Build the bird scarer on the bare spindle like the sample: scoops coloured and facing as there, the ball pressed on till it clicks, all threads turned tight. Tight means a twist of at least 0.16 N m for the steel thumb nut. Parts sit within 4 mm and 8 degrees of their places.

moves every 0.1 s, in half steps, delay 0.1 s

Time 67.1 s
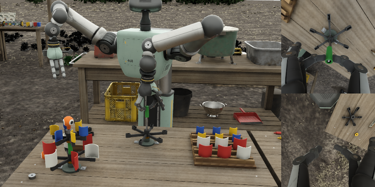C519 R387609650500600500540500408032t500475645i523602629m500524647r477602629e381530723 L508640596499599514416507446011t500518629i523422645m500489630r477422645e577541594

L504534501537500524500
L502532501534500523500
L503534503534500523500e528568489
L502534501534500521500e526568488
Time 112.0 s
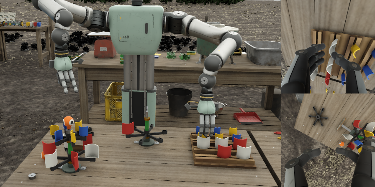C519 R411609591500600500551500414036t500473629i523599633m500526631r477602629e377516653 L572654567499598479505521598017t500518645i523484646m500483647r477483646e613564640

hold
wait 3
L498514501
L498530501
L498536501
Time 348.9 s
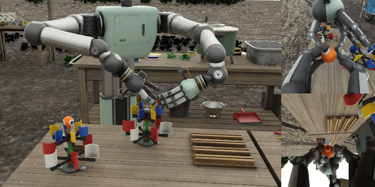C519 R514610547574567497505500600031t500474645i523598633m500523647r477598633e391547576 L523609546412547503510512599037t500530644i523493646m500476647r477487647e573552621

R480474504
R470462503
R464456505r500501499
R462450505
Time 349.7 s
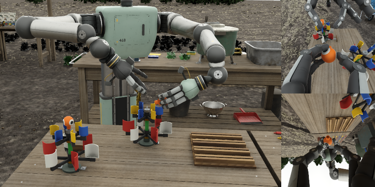C519 R499596548571570497505500600032t500474645i523603629m500524647r477602629e379541583 L523609546412547503510512599036t500530644i523493646m500476647r477487647e573552621

R389508526501498546500e489464512
R387512526502500547500e495462510
R387514526502500547500
R386518525503500549500e505468503
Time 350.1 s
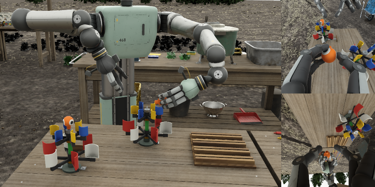C519 R472599553542591498505500600032t500474645i523603629m500524647r477602629e375532587 L523609546412547503510512599037t500530645i523493646m500476646r477487647e573552621

R388520524503500549500e509452503
R394526524503500545500e514442506
R404530521502500541500e516450504
R434530516501500529500e516470497
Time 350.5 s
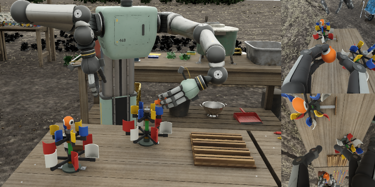C519 R450604557515599499505500600032t500474645i523603629m500524647r477602629e375525589 L523609546412547503510512599037t500530645i523494646m500476646r477487647e573552621

R463526509501500516500e513490494
R485516505
hold
hold
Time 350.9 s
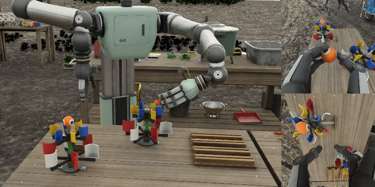C519 R440609559501600500505500600032t500474645i523603629m500524647r477602629e376522590 L523609546412547503510512599037t500530645i523494646m500476646r477487647e573552621

hold
hold
hold
R501498504
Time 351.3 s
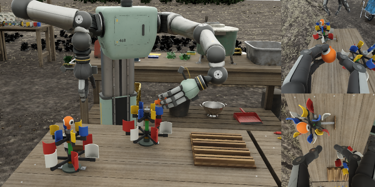C519 R440609559501600500505500600032t500474645i523603629m500524647r477602629e376522589 L523608546412547503510512599037t500530645i523494646m500476646r477487647e573552621

R504498505
hold
hold
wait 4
L496498516492500494500
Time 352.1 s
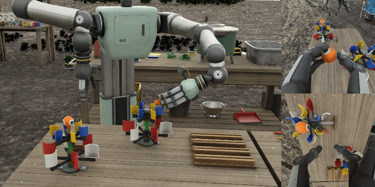C519 R441609559501600500505500600032t500474645i523603629m500524647r477602629e376522589 L523609546412547503510512599037t500530645i523494646m500476646r477487647e573552621

L492498528482502489500
L492498542467510481500
L489496552454520472500
L485492559444530467500
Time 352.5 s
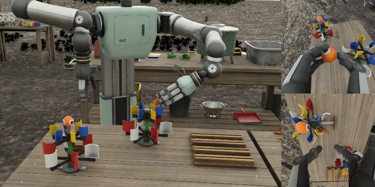C519 R441609559501600500505500600032t500474645i523603629m500524647r477602629e376522589 L521609553419559497520532593037t500530645i523494646m500476646r477487647e589556631

R499498502 L479494569433546464500t500493499i500501500m500505499
L477496574428562463500
L475500575430572463500
L475500575433578460500
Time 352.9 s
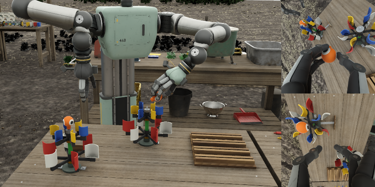C519 R440609559501600500505500600032t500474645i523603629m500524647r477602629e376522589 L517610567436576493564559549037t500530645i523493646m500476646r477487647e599550639

L475500577439578458500
L475500577445578456500
L475502577451572456500
L475506577457566455500
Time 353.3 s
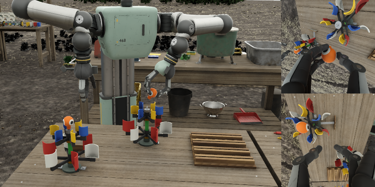C519 R441609559501600500505500600032t500474645i523603629m500524647r477602629e376522589 L512611583458590488590539481037t500530645i523493646m500476646r477487647e598540639

L477514576463562453500
L481520562471550461500
L488526541484532474500
L495526525493518485500
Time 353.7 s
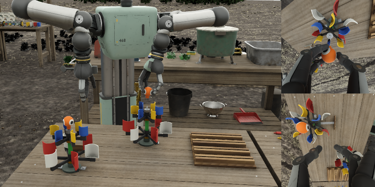C519 R440609559501600500505500600032t500474645i523603629m500524647r477602629e376522589 L509614594478595480583508445036t500530645i523493646m500476646r477487647e593533635

L500518513
L502512506
L501510504
L501506502
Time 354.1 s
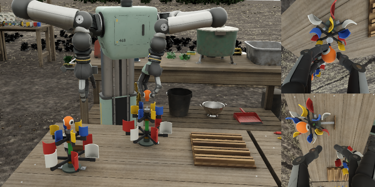C519 R441609559501600500505500600032t500474645i523603629m500524647r477602629e376522589 L509619596481596479581504441036t500530645i523493646m500476646r477487647e590534632

hold
hold
L501498504
L501498504498500501500
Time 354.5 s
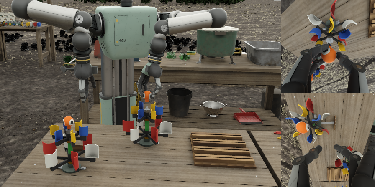C519 R440609559501600500505500600032t500474645i523603629m500524647r477602629e376522589 L508619596481596480581504441036t500530645i523493646m500476646r477487647e590534632

hold
hold
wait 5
L502500501
hold
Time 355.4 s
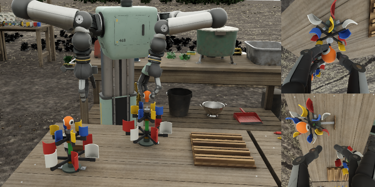C519 R440609559501600500505500600032t500474645i523603629m500524647r477602629e376522589 L508619596480596479581503441036t500530645i523493646m500476646r477487647e590535632

hold
hold
L501508504499500498500
L503518503e494502495
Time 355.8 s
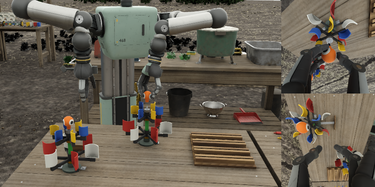C519 R440609559501600500505500600032t500474645i523603629m500524647r477602629e376522589 L509620596481596479581503441036t500530645i523493646m500476646r477487647e590535632

L501522504499498498500e496506495
L501518504499498498500
L501516504
L501512504
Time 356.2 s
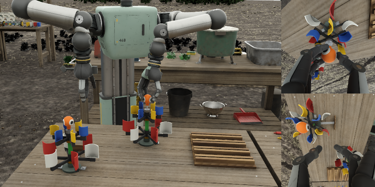C519 R440609559501600500505500600032t500474645i523603629m500524647r477602629e376521589 L509624596482596479581502442036t500530645i523493646m500476646r477487647e589536631

L501512504
L501514504
L501516504t500492498m500506498
L503512503t500494499i500502499m500505499r500505499
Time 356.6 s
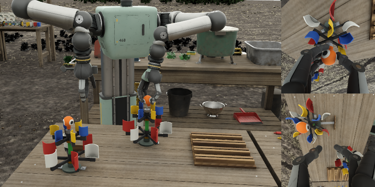C519 R440609559501600500505500600032t500474645i523603629m500524647r477602629e376521589 L509627596482596479581502442033t500529645i523494646m500478646r477488646e589538631

L501506502m500504499
Li500502499m500504499
hold
hold
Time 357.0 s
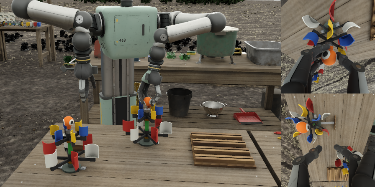C519 R441609559501600500505500600032t500474645i523603629m500524647r477602629e376521589 L509629596483596479581502442033t500529645i523495645m500478645r477488647e589539630

L501498504
L501496504
L501488504
L501478502
L501470502
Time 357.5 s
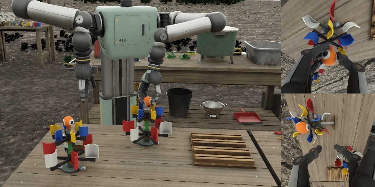C519 R440609559501600500505500600032t500474645i523603629m500524647r477602629e376521589 L509628596482596479581502442033t500529645i523495645m500478645r477488647e589539631

L501466504
L501468504
L501474504
L503484503
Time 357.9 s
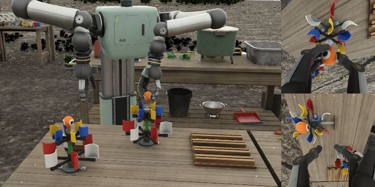C519 R440609559501600500505500600032t500474645i523603629m500524647r477602629e376521589 L509621596482596478581502442033t500529645i523495645m500478645r477488647e589535631

hold
L501498502
hold
hold
hold
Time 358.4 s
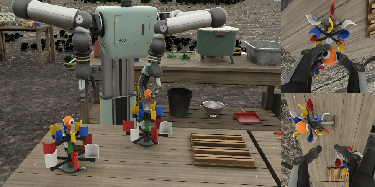C519 R440609559501600500505500600032t500474645i523603629m500524647r477602629e376521589 L509619596482596479581502442032t500528645i523496645m500478645r477488647e589534632

hold
Lt500493498i500502499r500505498
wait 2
L501504504495500506500
L501508504491500511500
L504510505490498514500
L504510505488498516500
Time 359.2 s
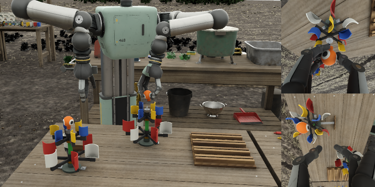C519 R440609559501600500505500600032t500474645i523603629m500524647r477602629e376521589 L509621596476594474581504442032t500528645i523496645m500478645r477488647e594538635

L503510503488500516500
L501512504488500516500
L501512504486500517500
L501512504486500517500
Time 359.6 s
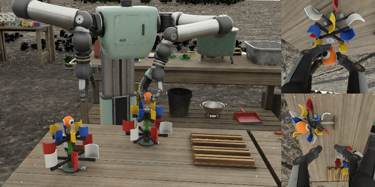C519 R440609559501600500505500600032t500474645i523603629m500524647r477602629e376522589 L508624596465587465580509441032t500528645i523496645m500478645r477488647e602546643

L501512504490500516500e531530539
L502512506491502511500e525524532
L501510504494502506500e515526523
L501510504e507518510
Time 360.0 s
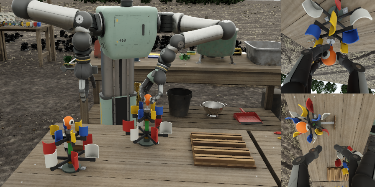C519 R441609559501600500505500600032t500474645i523603629m500524647r477602629e376522589 L508626596458582461579511440032t500528645i523496645m500478645r477488647e607550648

L500512500e501512502
L501512502e501512502
L501514504e502510501
L504518505t500493499i500501500m500504500r500507498e498510501
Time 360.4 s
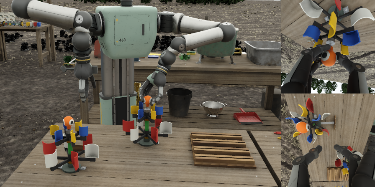C519 R440609559501600500505500600032t500474645i523603629m500524647r477602629e376521589 L508628596458581460579511440030t500527644i523497645m500479645r477489646e607554650

Lt500497500r500502500
Lt500498500i500501501m500501501r500501500
Lt500498500i500502501m500502501r500501501
Lt500497500i500502500m500502500r500502500
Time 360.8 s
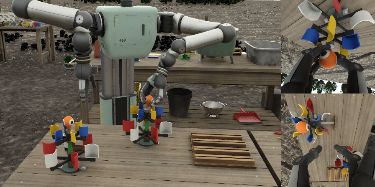C519 R441609559501600500505500600032t500474645i523603629m500524647r477602629e376521589 L509630596458582460579512440023t500522643i523497645m500482646r477493645e607555650

hold
Lt500497499m500502499r500503499
L501492502t500497500i500503500m500502500
L501482502m500502500r500502500
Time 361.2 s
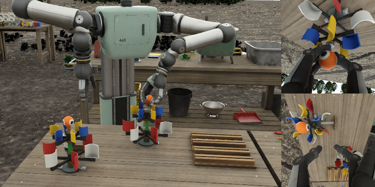C519 R441609559501600500505500600032t500474645i523603629m500524647r477602629e376521589 L509630596458582461579512440018t500520643i523499645m500484645r477495645e607555650

L499474504t500498500
L499470504t500497499i500503499m500503500r500502500
L501468502t500496499i500504499
L501470502r500502500
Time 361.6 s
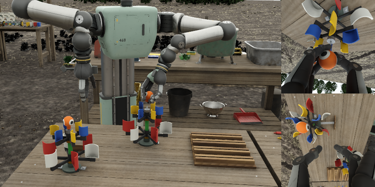C519 R441609559501600500505500600032t500474645i523603629m500524647r477602629e376521589 L508625596458582460579511440016t500519643i523500646m500485646r477497645e607552650

L501478504m500503499
Lt500496499r500502500
Lm500504499
Lt500495499
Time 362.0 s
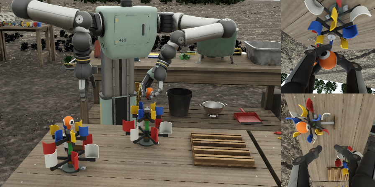C519 R441609559501600500505500600032t500474645i523603629m500524647r477602629e376521589 L508621596458582460579511440015t500518643i523501646m500486646r477500645e607549649

Li500504499
Lr500501500
Lt500494498i500504498m500505498
Lm500505499r500502500
hold
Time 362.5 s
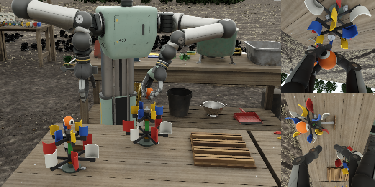C519 R441609559501600500505500600032t500474645i523603629m500524647r477602629e376521589 L508621596458582460579511440015t500518644i523501646m500486646r477500645e607549649

hold
R510506512502496493500 Lt500493498m500505498r500501499
R524516524505492484500
R544532541509486468500 Li500504498m500506498
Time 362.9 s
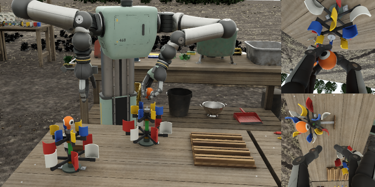C519 R441610559503600501504499600032t500474645i523603629m500524647r477602629e376522589 L508621596458582460579511440014t500517644i523501646m500486646r477502645e607549649

R561546555511480455500
R570554564513476446500 Lt500493498
R576558569513474440500
R575560567508478439500 L501498502
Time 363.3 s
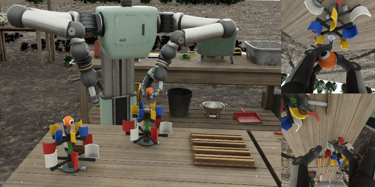C519 R456621572536592513485492599032t500474645i523603629m500524647r477602629e365537595 L508621596458582460579511440013t500517644i523501646m500486646r477502644e607549649

R575564567506482439500
R572568566505484440500
R564568558504490446500
R544556541503494463500
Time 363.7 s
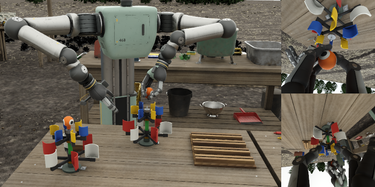C519 R471632584565572523470496595032t500474645i523603629m500524647r477602629e363546597 L508621596458582460579511440013t500517644i523501646m500486646r477502644e607549649

R524540522500498481500e512534490
R510522512499500490500e505522496
Re502512499
hold
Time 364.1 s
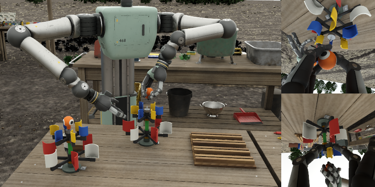C519 R477641589576559526467500595032t500474645i523603629m500524647r477602629e365553595 L508621596458582460579512440013t500517644i523501646m500486646r477502644e607549649

hold
hold
hold
hold
R501498502
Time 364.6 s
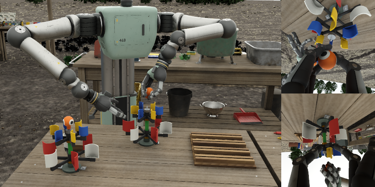C519 R477641589577559526468500595032t500474645i523603629m500524647r477602629e365553595 L508621596458582460579511440013t500517644i523501646m500486646r477502644e607549649

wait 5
L501502502503498497500
L498506501508496493500
L496508499509496489500
L498508499510496486500
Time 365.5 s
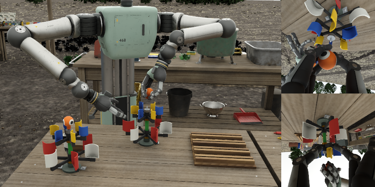C519 R477641589577559526468500595032t500474645i523603629m500524647r477602629e365553595 L508622596460584462580511441013t500517644i523501646m500486646r477502644e606548647

L498508499511496488500
L498508499511496488500
L500510500510498486500e464480465
L500510500510498486500e462480466
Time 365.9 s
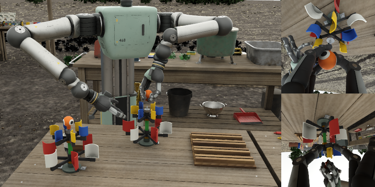C519 R477641589577559526468500595032t500474645i523603629m500524647r477602629e365553595 L508624595469590468583508445013t500517644i523501646m500486646r477502644e599544639

L498510499510496486500i500503499m500507498e460480466
L498510499510496486500
L498510499510496486500
R502498501 L498508499510498486500
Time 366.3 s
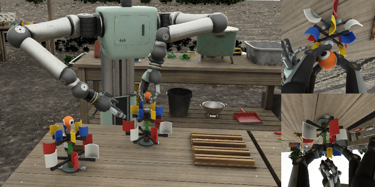C519 R477641589577559526468500595032t500474645i523603629m500524647r477602629e365553595 L508627594480595475585504447013t500517644i523501646m500486646r477502644e590540632

L500508500509498489500
L501506502507498489500
L501502502
hold
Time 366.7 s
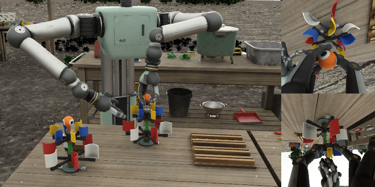C519 R477641589577559526468500595032t500474645i523603629m500524647r477602629e365553595 L508629594489598481586500449013t500517644i523501646m500486646r477502644e583538627

L501498504500500500500
hold
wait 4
L501500502
L502504501
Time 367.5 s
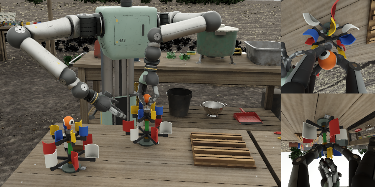C519 R477641589577559526468500595032t500474645i523603629m500524647r477602629e365553595 L508629594490598482586500449013t500517644i523501646m500486646r477502644e582538626

L502506501
hold
L503500503
hold
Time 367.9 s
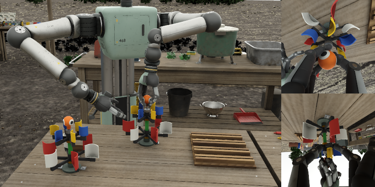C519 R477641589577559526468500595032t500474645i523603629m500524647r477602629e365553595 L508630593490598482586500449013t500517644i523501646m500486646r477502644e582539626

L501500504
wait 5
Lm500508497r500501500
hold
hold
hold
hold
L503500503
hold
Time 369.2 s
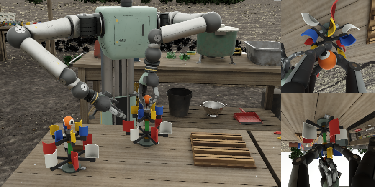C519 R477641589577559526468500595032t500474645i523603629m500524647r477602629e365553595 L508630593490598482586500449013t500517644i523501646m500486646r477503644e582539626

L501502504
hold
L501504504
hold
